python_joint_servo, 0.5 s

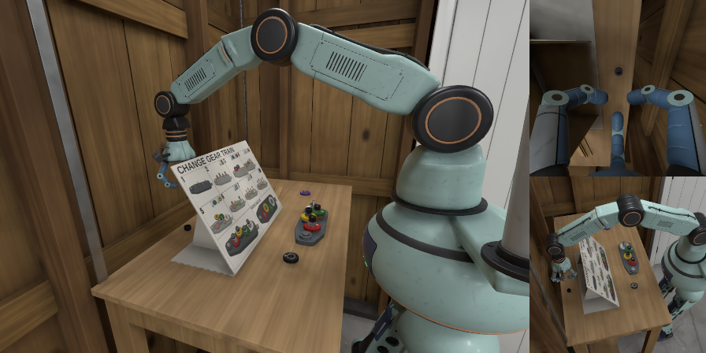R joints 2 53 61 0 62 26, 648 -26 151, -1 0 -100, 88 -48 -1, 30, tips 0 -23 133, 20 11 132, -20 12 132. Torso joints 319. Base. Camera 154 580 404, 33 -90 -29, -94 -34 -2
arm.servo_j([0.039, 0.933, 1.070, 0.004, 1.074, 0.460])
arm.gripper.move(0.030)
arm.move_thumb(0.000, -0.023, 0.133)
arm.move_index(0.020, 0.011, 0.132)
arm.move_middle(-0.020, 0.012, 0.132)
torso.move(0.319)
base.move(0.000, 0.000, 0.000)

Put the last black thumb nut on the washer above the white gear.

arm.servo_j([0.039, 1.085, 1.050, 0.001, 0.937, 0.289])
arm.move_middle(-0.021, 0.012, 0.133)
